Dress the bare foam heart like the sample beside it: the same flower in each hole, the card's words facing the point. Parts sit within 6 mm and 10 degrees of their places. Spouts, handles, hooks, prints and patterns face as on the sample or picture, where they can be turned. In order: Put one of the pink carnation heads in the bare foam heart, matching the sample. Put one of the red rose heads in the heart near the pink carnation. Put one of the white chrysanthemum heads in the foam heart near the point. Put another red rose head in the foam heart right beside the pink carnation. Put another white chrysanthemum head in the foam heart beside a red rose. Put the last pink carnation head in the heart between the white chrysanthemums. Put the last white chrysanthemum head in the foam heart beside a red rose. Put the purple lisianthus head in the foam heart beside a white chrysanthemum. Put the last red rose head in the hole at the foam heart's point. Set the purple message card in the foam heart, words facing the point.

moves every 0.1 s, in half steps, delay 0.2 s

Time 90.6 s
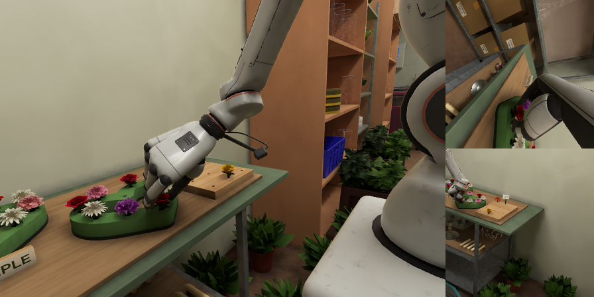C513 R463560387452579538437499422023t519537676i521598678m509564589r485561579l469559573e555424346

Rt500498500i500502500
Rt501493500i501505500m500499502r500499502l500499502
Rt501493500i500506500m500499508l500500504
Rt502494500m500497511r500497508l500499505
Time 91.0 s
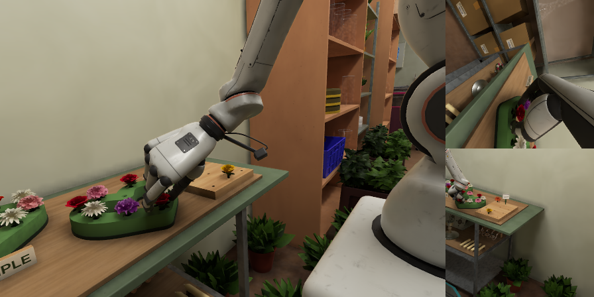C513 R463560387453580538437499422028t519533676i521601678m509564590r485560580l469559573e555424346

Ri500501500m500498510r500498506l500499505
R500494500t501499500m500500507r500499504l501497507
R500468504502502502500m500501505r500500503l502498504
R500442512504504504500t500503500i500497500r500499507l502498505
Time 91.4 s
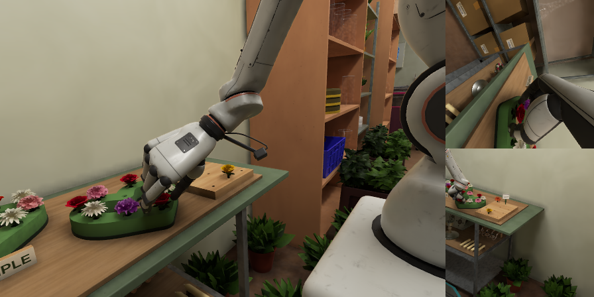C513 R463560387453580538437499422034t521528676i521605678m509561602r486558587l468557580e555424346

R497434538506512502500t500509500i500492500
R490446568504520500500t500512500i500488500r500500504
R484464588502524498500t500511500i500488500
R484478596500528496500t500506500i500493500
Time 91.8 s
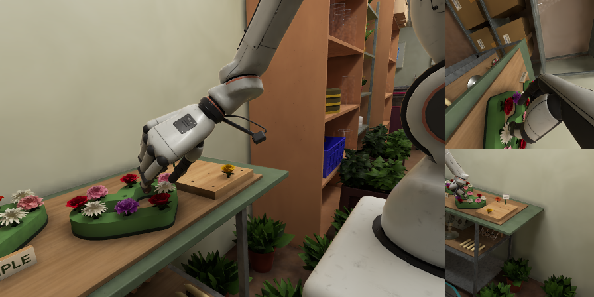C513 R462547395455578544430501428023t521535676i522598678m509562605r486557594l470555585e561422340

R484486598498530496500i500496499m500500499r500500499l500501499
R484488600496530496500t500499500i500498500m500500501r500501500
R484490598496532496500t500503500i500497500r500500501
R484488602498534498500t500502500i500498500m499500500r500500501
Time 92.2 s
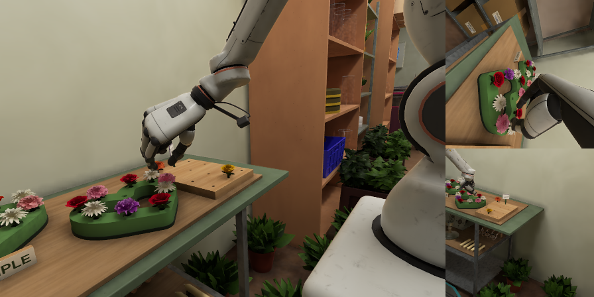C513 R459544417468580550417502444014t521541676i522590678m509562605r486557593l470556584e557424346

R484490598498534500500t501508498i501493498m500500497r500500497l501500498
R484490598498534502500t500499500i500499500m499500500r500500499l500500501
R486490598500534502500t500503499i500497499m500500499l501500500
R486488600500534504500t500506499i500494499m500500497r500501497l500500497
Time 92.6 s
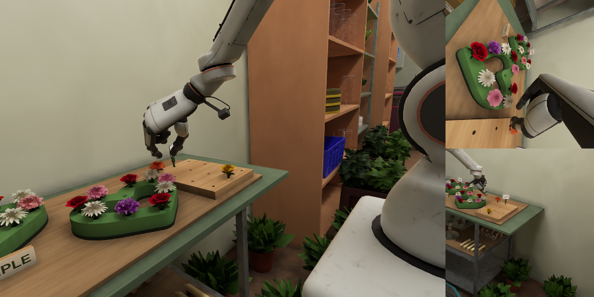C513 R456542439482582554406501467006t522546676i523585677m509562604r486557592l470556583e551427354

R486488600502532506500t500498501i500502501m500500501r500500501l500500501
R486490598504528508500t500501500i500499500m500500501r500500501l500500501
R486490596504526508500t499496501i499505501m500500503r500500503
R488492588504522508500r500500501l501500501
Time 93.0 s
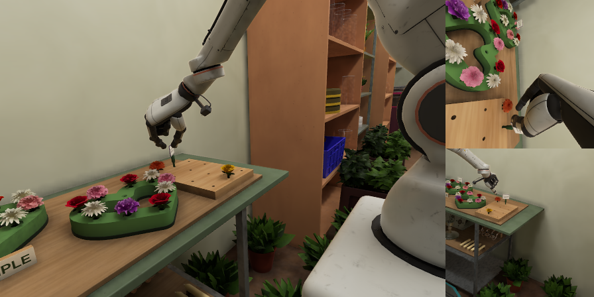C513 R453541462493582556400497491006t522546676i523585678m509562604r486557593l469556584e545433363

R490494574504518506500
R493498552504512504500
R495498528504506504500
R498498510
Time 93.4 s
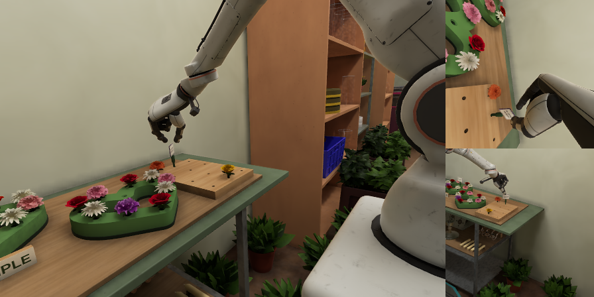C513 R451540478497582557400493505009t521545676i522587678m509562605r486557594l470556585e541439370

hold
hold
hold
hold
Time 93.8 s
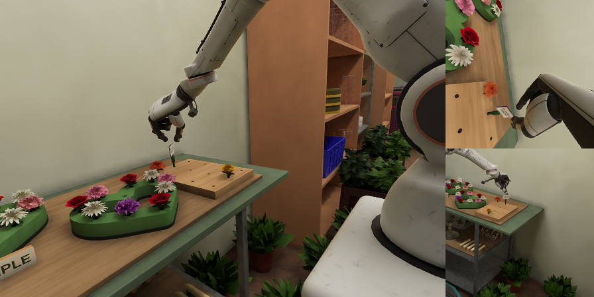C513 R451540479497581558400492505009t521545676i522587678m509562605r486557594l470556585e541439371

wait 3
R502498496
hold
R500496498
hold
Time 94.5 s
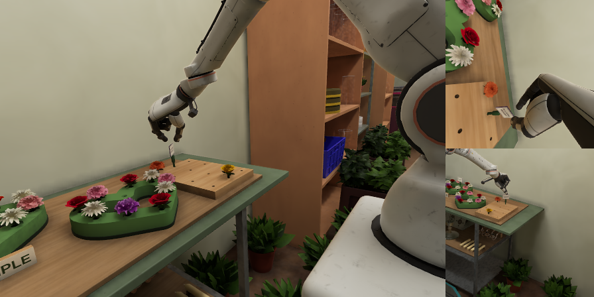C513 R451540479497581559400492505009t521545676i522587678m509562605r486557594l470556585e541439370

R502502498
R500516500500500498500
R496532500498500496500
R498542500
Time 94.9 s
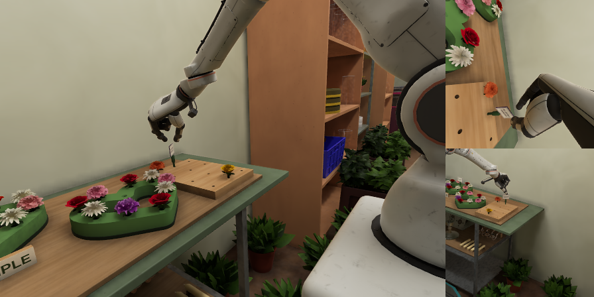C513 R451541479497581558400493505009t521545676i522587678m509562605r486557594l470556585e540440371

R502540498t500502500i500498500
R504528498t500505500i500496500
R504516498
R502506500t500504500i500496500
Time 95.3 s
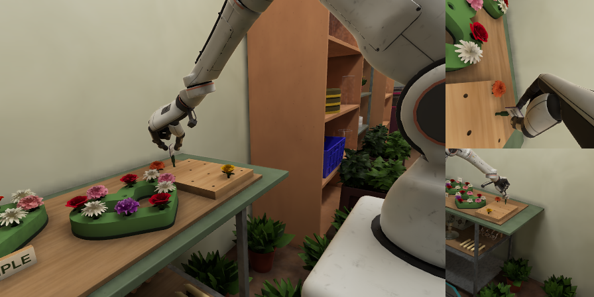C513 R451550479499582558400494505006t521546676i522586678m509562605r486557594l470556585e538443374

Rt500503500i500496500
Rt500503500i500496500
R502498498t500504500i500495500
Rt500504500i501495500
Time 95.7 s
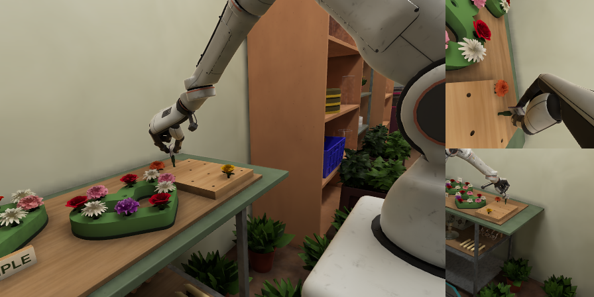C513 R451551479498582558400494505000t521551676i523581678m509562605r486557594l470556585e538443374

Rt500504500i501495500
Rt500504500i501496500
R502494498t500501499i500498499
R500482498t501505498i501494497m500500498r500500498l500500498
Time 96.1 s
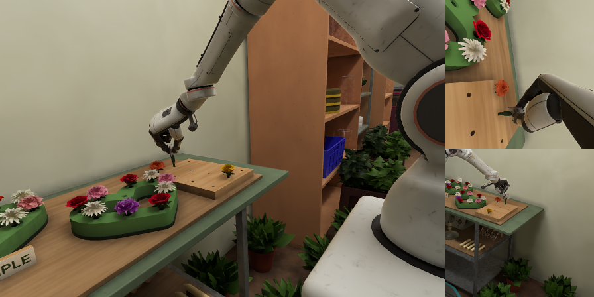C513 R451551479498582558400494505000t521555677i523576679m509562605r486557594l470556585e538443374

R498466498t501509497i501491496m500499495r500500496l500500496
R498444496502504504500t501511497i502490497r500500496l501500496
R496430488504508506500t501510497m500500495r500500496l501501496
R489424468506514506500m500500495r500500496l501501496
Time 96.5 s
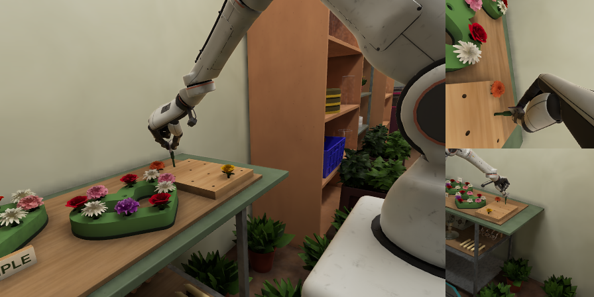C513 R450544479498581558400493506000t521556676i523575678m509561601r486557590l470556581e539440372

R483428446508518508500i501490496r500500496
R482450434506516506500m500500496r500501496l500501497
R484474434502516504500m500500496r500501496l500501497
R482486430500518504500
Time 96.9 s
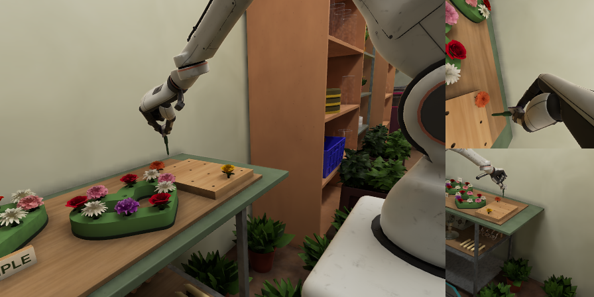C513 R447529469500579562402487517000t521556676i523575678m509561596r486557585l470557577e543433360

R480492415500520502500m500501496r499501496l500501497
R476496403500522502500
R474496397498524502500
R474498401498526502500m500502498r500502499l500501499
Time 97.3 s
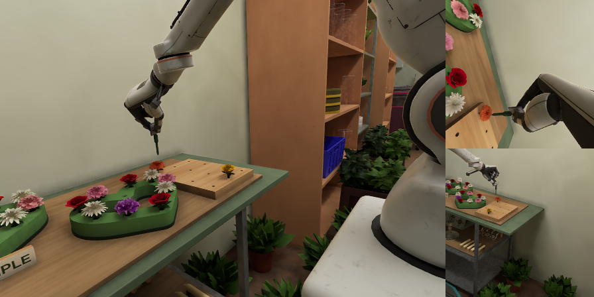C513 R442527451506579561407483532000t521556676i523575678m509562591r486558581l469559573e543429350

R474498399498526502500
R472498399498524500500
R472498399496522500500r499502499
R474506403496518498500
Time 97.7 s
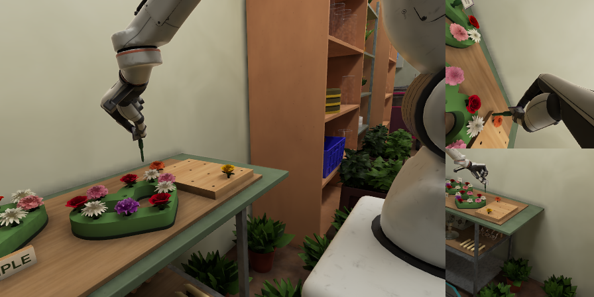C513 R436526429516580558415481549000t521556676i523575678m509565589r486560580l469560572e539428342

R476522413494516496500
R480540427494514494500
R489548460496508492500
R496546484496504494500
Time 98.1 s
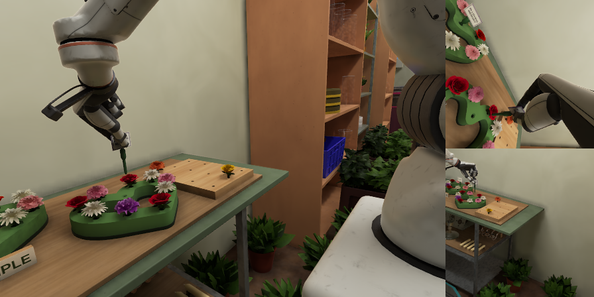C513 R431531410524581553421485560000t521556676i523575678m509565589r485561579l469560572e532431337

R500526498498502498500
R502508500
hold
hold
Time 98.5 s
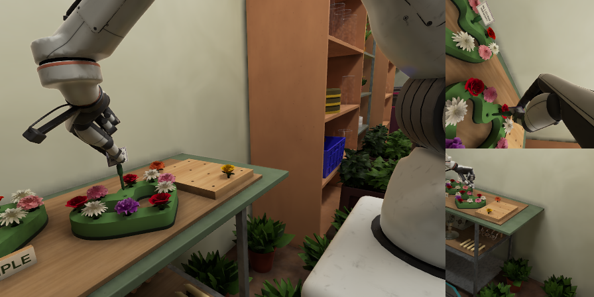C513 R430537408528581552422487561000t521556676i523575678m509565589r485561579l469560572e528433337

hold
hold
hold
R506498502
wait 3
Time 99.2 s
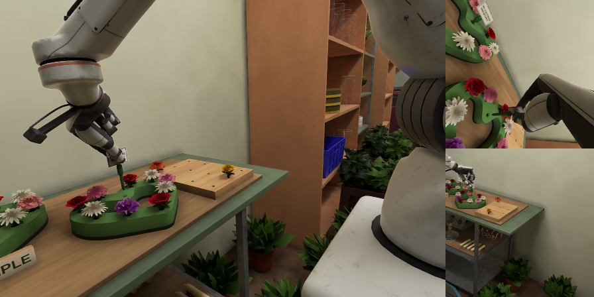C513 R431537408528581552422488561000t521556676i523575678m509565589r485561579l469560572e528433337

R504510500
R504520502498500498500
R504524502
R502522500
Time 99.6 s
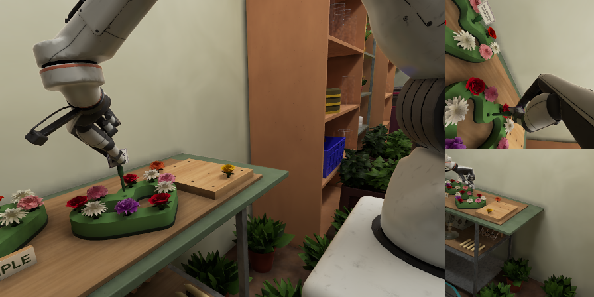C513 R431540408528581551422489561000t521556676i523575678m509565589r485561579l469560572e527434337

R504522500
R504524500
R504530500
R504532500
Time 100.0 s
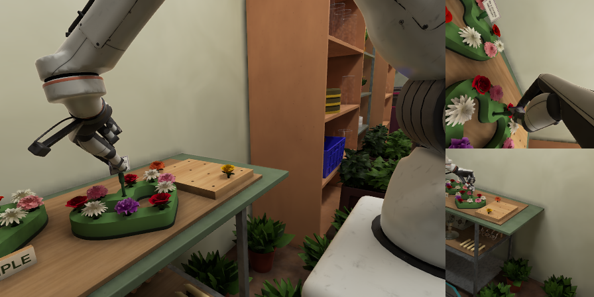C513 R430544408528581551422489561000t521556676i523575678m509565589r485561579l469560572e525436338

R504528500
R506522500
R506516500
hold
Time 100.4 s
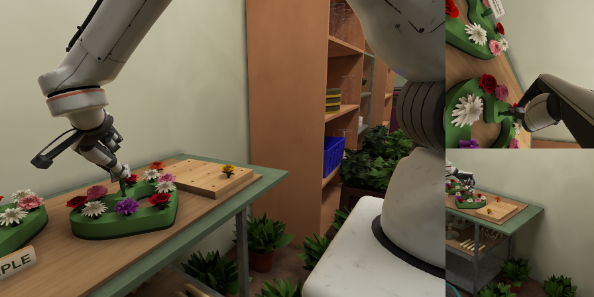C513 R431550408528581551422489561000t520556676i523575678m509565589r485561579l469560572e522437339

hold
Rt504509497
Rt503507498i501493498
Rt501502499i501498499
Rt500499500i500501500
Rt500499500i500501500
Rt500498500i499502500
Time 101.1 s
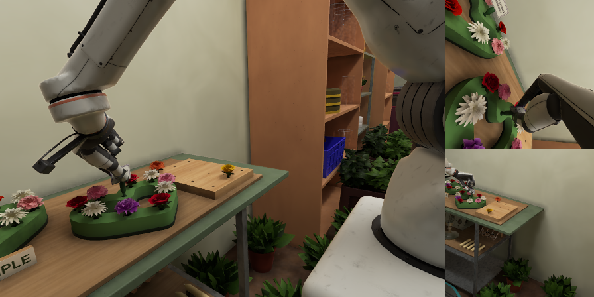C513 R431551408529581551422489561000t520555676i524576678m509565589r485561579l469560572e522438339

Rt500498500i499502500
Rt500494500i499507500m500499502r500499502l500499502
R502496500t501491500i499511500m500501505r500500505l500500504
Ri499510500m500499507r500499506l501498505
Rm500498511r501495506l502497508
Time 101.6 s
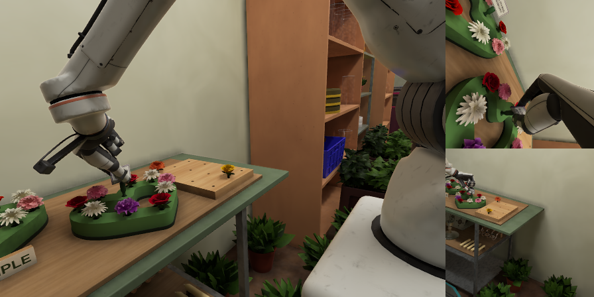C513 R431551408529581551422489561003t520549676i523583678m509564592r485560582l468559574e522438339

Rt500498501r500496506l501497506
Rm500500503r500501505l500500504
R502492500t500496500i499503500m499500503r500501505l500500503
R504468500t500491500i499509500r500500503
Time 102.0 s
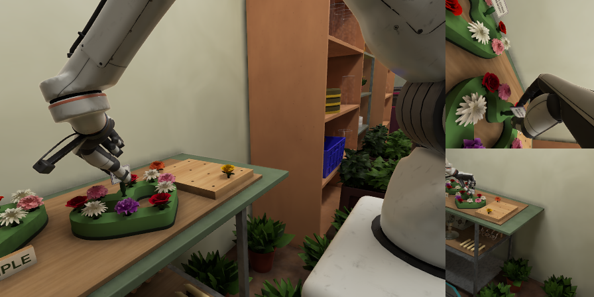C513 R431551408528581551422489561011t521544677i522589678m509562602r486557590l469556582e522438339

R508438498t500486500i499514500r500499502
R522422489t501485500i500515500m500500502r500500501l501499501
R536424481r500500501
R536436481500502500500t500495500
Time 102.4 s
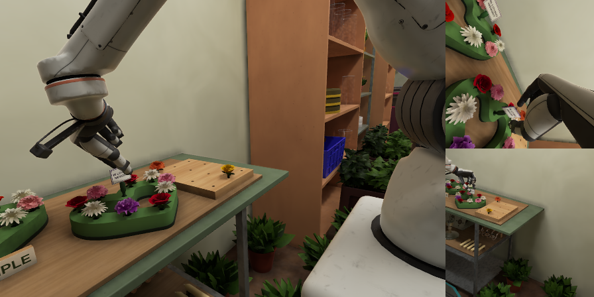C513 R433540407528581551422489561031t521530677i522602678m509562605r486557593l469556584e529433337

R528454485
R516476492
hold
hold
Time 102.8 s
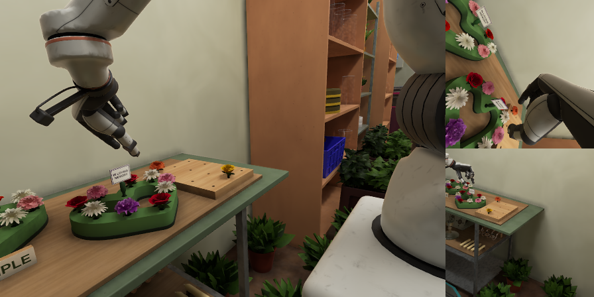C513 R438529404528581551422488562038t521525677i522607678m509562606r486557594l470555585e537428334

hold
hold
hold
hold
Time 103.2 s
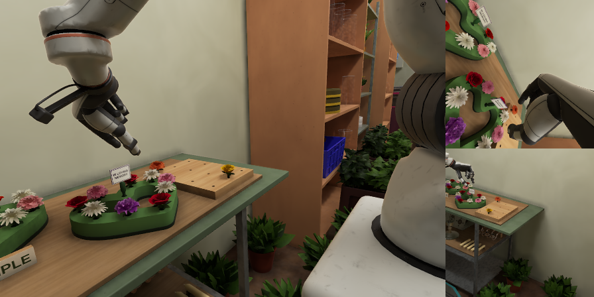C513 R438530404529581551422489562038t521525677i522607678m509562606r486557594l470555585e537428334

hold
hold
hold
hold
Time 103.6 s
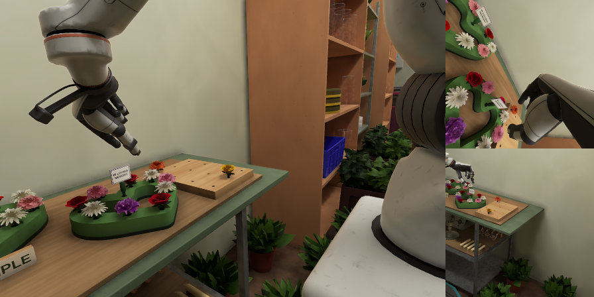C513 R438530404529581551422489562038t521525677i522607678m509562606r486557594l470555585e537428334

hold
hold
hold
hold
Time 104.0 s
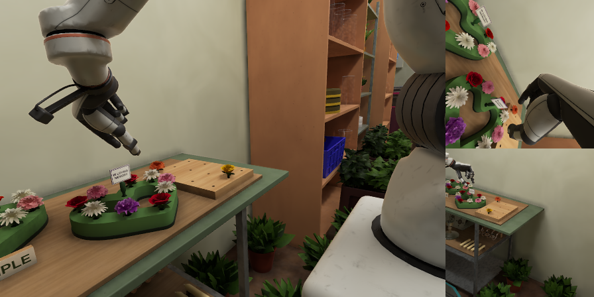C513 R438530404529581551422489562038t521525677i522607678m509562606r486557594l470555585e537428334

done
